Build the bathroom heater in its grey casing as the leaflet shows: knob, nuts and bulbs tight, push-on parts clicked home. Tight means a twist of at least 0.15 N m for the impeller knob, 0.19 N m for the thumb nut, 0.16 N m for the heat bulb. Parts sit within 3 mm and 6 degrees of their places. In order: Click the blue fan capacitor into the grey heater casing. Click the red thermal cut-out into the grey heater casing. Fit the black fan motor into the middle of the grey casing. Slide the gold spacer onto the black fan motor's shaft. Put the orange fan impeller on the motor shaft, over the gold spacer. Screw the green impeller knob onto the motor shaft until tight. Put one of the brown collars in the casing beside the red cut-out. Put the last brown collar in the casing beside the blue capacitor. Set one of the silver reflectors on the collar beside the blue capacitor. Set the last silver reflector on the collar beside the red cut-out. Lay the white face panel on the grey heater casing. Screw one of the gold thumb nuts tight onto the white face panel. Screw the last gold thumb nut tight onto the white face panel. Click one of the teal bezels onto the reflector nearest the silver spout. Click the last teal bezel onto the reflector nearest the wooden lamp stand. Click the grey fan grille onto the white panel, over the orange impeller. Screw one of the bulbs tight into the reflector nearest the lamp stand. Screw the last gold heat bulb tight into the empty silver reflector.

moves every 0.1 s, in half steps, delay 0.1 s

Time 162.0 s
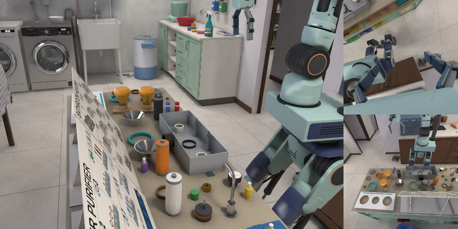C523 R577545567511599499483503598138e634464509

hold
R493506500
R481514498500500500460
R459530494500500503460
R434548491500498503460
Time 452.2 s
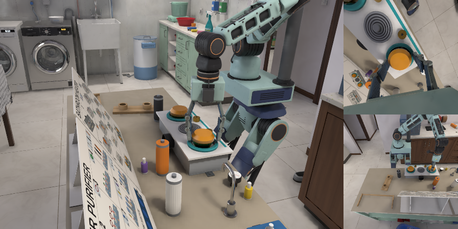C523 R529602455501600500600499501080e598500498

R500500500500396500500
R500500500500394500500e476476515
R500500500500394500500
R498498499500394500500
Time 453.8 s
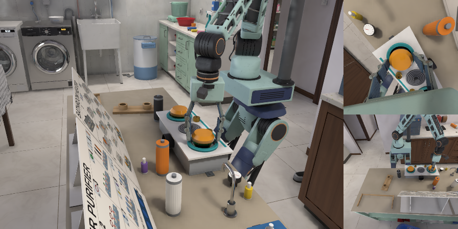C523 R529602454501600501400501491080e573484512

R499500502500394500500
R500500500500394500500
R500500500499394502500
R500500500499402502500
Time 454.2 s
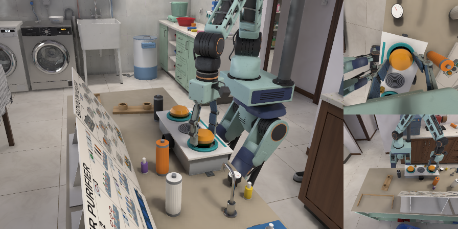C523 R529602455501600500439501421080e567483516

R501500498500440500500
R500500500500480500486
hold
hold
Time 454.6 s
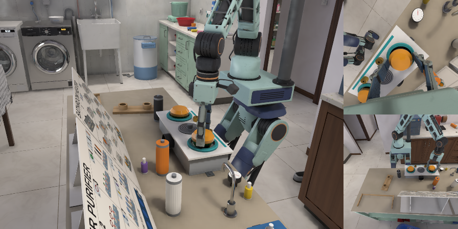C523 R529602455501600500472500404072e564482518

hold
R500500500501508498500
R500502500501546498500
R500502500500586500500e526504485
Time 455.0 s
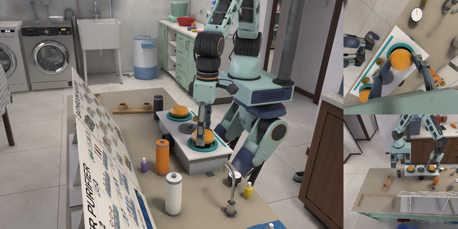C523 R529602455501600500465501406070e564482518

R500502500500604500500
R500502500500604500500
R500500500501604498500
R500500500501606498500e530508483
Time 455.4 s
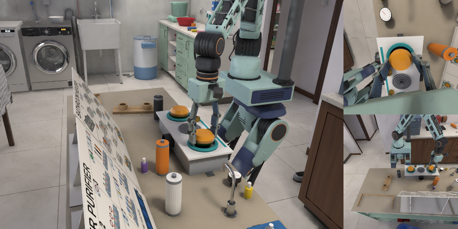C523 R529602454501600500409501458070e569483515

R502500501501606498500
R502500501501608498500
R502500501501606498500
R502500501501606498500e529514482
